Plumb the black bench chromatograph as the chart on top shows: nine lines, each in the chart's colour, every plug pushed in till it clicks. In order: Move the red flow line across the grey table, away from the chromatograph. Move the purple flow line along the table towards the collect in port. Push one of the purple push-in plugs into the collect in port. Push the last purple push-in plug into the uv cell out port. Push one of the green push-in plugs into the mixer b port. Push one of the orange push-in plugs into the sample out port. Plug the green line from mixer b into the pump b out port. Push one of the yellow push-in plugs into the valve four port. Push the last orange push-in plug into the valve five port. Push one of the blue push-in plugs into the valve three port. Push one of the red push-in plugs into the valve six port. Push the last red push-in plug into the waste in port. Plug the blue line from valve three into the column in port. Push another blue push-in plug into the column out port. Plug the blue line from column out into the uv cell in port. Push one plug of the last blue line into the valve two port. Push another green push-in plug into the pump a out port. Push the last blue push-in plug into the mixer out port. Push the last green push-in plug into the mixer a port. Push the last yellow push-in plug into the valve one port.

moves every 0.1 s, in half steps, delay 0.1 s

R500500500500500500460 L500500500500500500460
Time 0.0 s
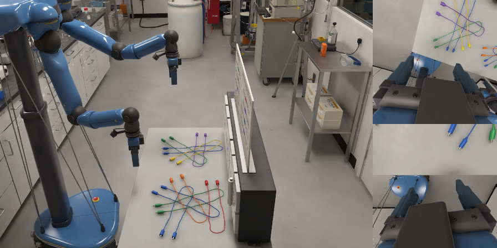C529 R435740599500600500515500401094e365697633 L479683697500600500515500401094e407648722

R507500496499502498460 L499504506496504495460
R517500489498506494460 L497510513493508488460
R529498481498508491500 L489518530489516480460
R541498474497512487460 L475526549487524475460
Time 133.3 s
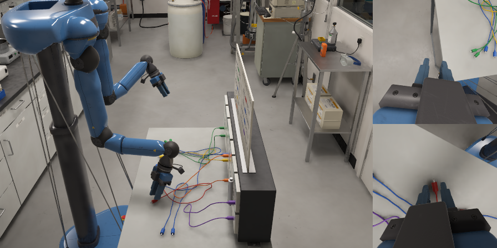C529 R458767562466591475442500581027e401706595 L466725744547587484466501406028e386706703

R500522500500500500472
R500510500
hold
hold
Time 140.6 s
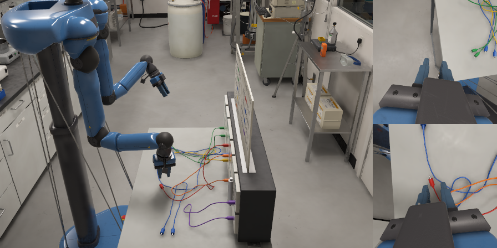C529 R466757586490596527595501531028e397706596 L466725745547587484466501406028e386706703

R496512498510492502500
hold
R500500500
hold
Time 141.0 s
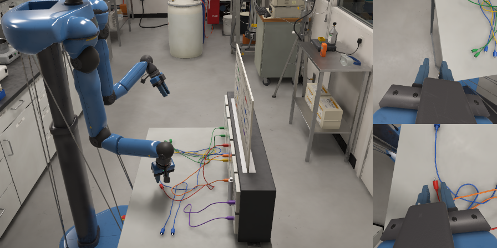C529 R465760586485593535592500539028e399706595 L466725745547587484466501406028e386706703

R500502500500502500494
R500514500504504502500
R500526500507504502500
R500534500504504502500
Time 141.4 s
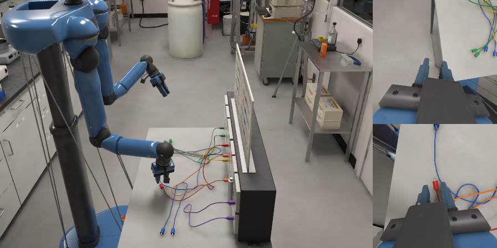C529 R465762586485592536593500538028e399706595 L466725745547587484466501406028e386706703

R500540500503502500500
R498534501503502500500
R498524501500502500478
R500512500
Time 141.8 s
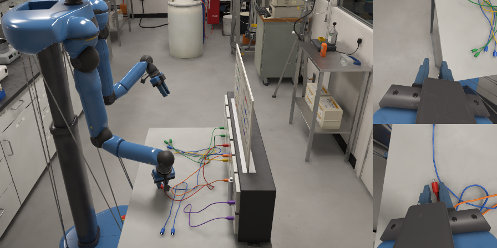C529 R464770586485591540593500536022e401706594 L466725745547587484466501406028e386706703

hold
hold
R500502500
R500488500494500499500
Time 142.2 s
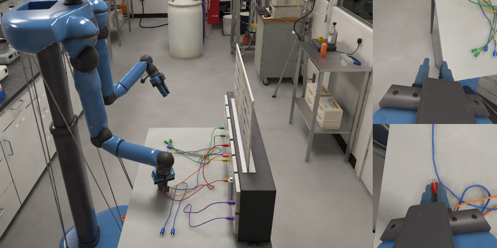C529 R464771586485591539593500536013e401706594 L466725745547587484466501406028e386706703

R502466499487502497500
R513434497478516495500
R529412494471534493500
R549416491472556494500
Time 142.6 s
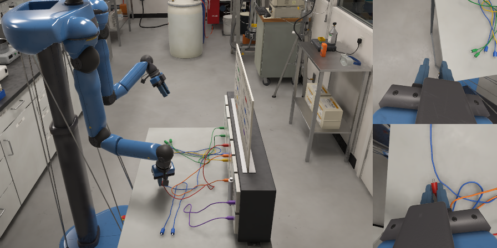C529 R466763585489595530595501531013e397706596 L466725744547587484466501406028e386706703

R568432485478576492500
R580444484487584490500
R581450485493586488500
R579452486499586486500
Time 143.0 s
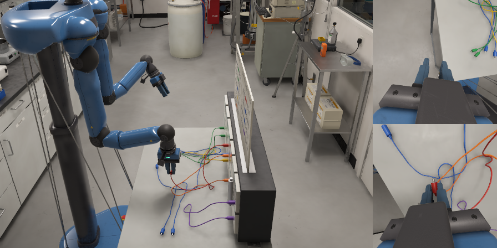C529 R480747583507599515598497478013e401706595 L466725745547587484466501406028e386706703

R581452488503586485500
R582452489507586484500
R583454491513586481500
R589458489516584479500
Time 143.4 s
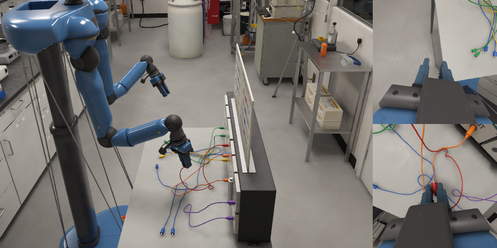C529 R498736580524597505562489423013e410705593 L466725745547587484466501406028e386706703

R598462490519580479500
R606478490519564482500
R607494492515546487500
R583508494509526492500
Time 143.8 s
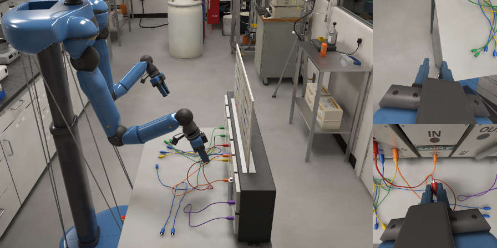C529 R520729578540592499507496400013e423702591 L466725745547587484466501406028e386706703

R551514496
R523508499
R503502500500500500500
R497500500
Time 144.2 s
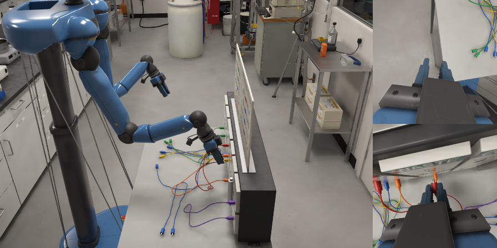C529 R533731577542591498496500400013e432698590 L466725745547587484466501406028e386706703

hold
R500500500
hold
R503500500
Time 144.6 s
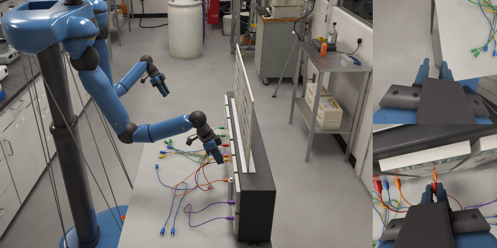C529 R533731577542591498496500400013e432698590 L466725745547587484466501406028e386706703

R510498500500500497500
R516498500499500496500
R518498500
R518500500
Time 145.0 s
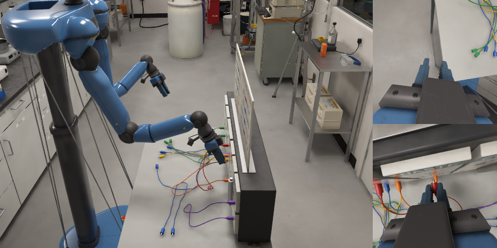C529 R535730577544590498496500400013e433698590 L466725745547587484466501406028e386706703

R520500499
R522498498500498503500
R524498498501498504500
R532498497501500502500
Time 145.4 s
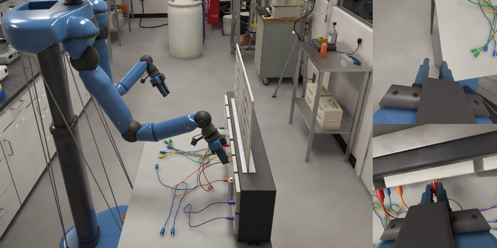C529 R538731577542591498496500400013e437696590 L466725745547587484466501406028e386706703

hold
R527498498
hold
hold
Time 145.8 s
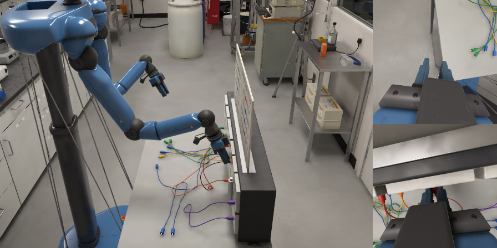C529 R540730577539592499496500400013e441694589 L465725745547587484466501406028e386706703

R512500498
R506500498498500494514
R504500499499500496500
R504500499
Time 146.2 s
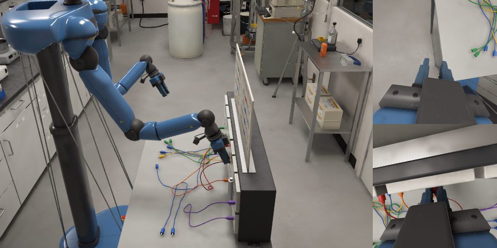C529 R540730577540592498496500400013e440695590 L466725745547587484467501406028e386706703

hold
hold
hold
R500500497
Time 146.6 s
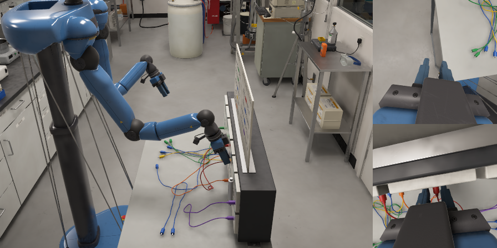C529 R540730577541591498496500400027e439695590 L466725745547587484467501406028e386706703

R489492496
R469482500
R439472511500492500500
R411470524500480503500
